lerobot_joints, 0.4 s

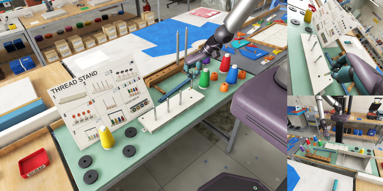R joints 37 53 29 116 -88 -11 20, 475 19 152, 1 0 -100, 68 73 0, 0, tips 15 39 124, 24 54 125, 6 54 125, -10 42 57, -21 41 52. Torso joints 845. Base. Camera -110 528 690, 71 -29 -64, -46 -88 -11
{"j1.pos": 37.5, "j2.pos": 53.0, "j3.pos": 29.1, "j4.pos": 116.4, "j5.pos": -88.1, "j6.pos": -11.4, "j7.pos": 20.2, "grip.pos": 0, "thumb_x.pos": 14.9, "thumb_y.pos": 38.8, "thumb_z.pos": 124.3, "index_x.pos": 24.2, "index_y.pos": 54.4, "index_z.pos": 125.3, "middle_x.pos": 5.6, "middle_y.pos": 53.5, "middle_z.pos": 124.7, "ring_x.pos": -10.1, "ring_y.pos": 41.9, "ring_z.pos": 57.3, "little_x.pos": -21.5, "little_y.pos": 40.8, "little_z.pos": 52.0, "t1.pos": 845.1, "forward.pos": 0.0, "left.pos": 0.0, "turn_left.pos": 0.0}

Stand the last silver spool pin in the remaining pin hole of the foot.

{"j1.pos": 36.4, "j2.pos": 57.5, "j3.pos": 26.7, "j4.pos": 116.0, "j5.pos": -75.5, "j6.pos": -13.2, "j7.pos": 4.5, "grip.pos": 0, "thumb_x.pos": 16.2, "thumb_y.pos": 45.5, "thumb_z.pos": 122.1, "index_x.pos": 23.0, "index_y.pos": 50.0, "index_z.pos": 123.6, "middle_x.pos": 6.6, "middle_y.pos": 51.5, "middle_z.pos": 124.7, "ring_x.pos": -10.5, "ring_y.pos": 41.4, "ring_z.pos": 57.8, "little_x.pos": -20.7, "little_y.pos": 40.0, "little_z.pos": 52.6, "t1.pos": 845.9, "forward.pos": 0.0, "left.pos": 0.1, "turn_left.pos": 0.0}
